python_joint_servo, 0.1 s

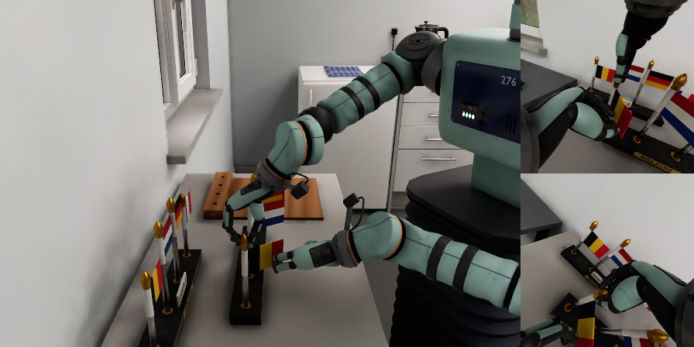R joints 64 19 -47 80 62 -122 120, 585 -61 167, -1 1 -100, 90 -44 -1, 8, tips 12 30 104, 20 52 105, 5 50 104. L joints 41 28 -56 98 14 -45 130, 516 -43 116, 19 -83 -53, -98 -22 0, 13, tips 12 -26 105, 18 -52 105, 4 -52 105. Torso joints 272. Base. Camera 841 601 589, -37 -85 -38, -92 40 -1
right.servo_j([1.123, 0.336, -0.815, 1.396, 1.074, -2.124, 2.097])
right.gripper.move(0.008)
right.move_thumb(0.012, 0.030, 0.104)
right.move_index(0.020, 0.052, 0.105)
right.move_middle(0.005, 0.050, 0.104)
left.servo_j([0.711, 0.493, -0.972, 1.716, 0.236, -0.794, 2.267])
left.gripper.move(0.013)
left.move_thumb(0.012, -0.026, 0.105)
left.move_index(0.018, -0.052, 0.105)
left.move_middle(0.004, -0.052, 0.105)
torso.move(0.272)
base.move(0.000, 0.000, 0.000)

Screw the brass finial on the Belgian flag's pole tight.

right.servo_j([1.160, 0.135, -0.688, 1.145, 1.111, -2.498, 2.605])
right.gripper.move(0.000)
right.move_thumb(0.015, 0.042, 0.100)
right.move_index(0.019, 0.046, 0.103)
right.move_middle(0.005, 0.045, 0.103)
left.move_thumb(0.013, -0.027, 0.105)
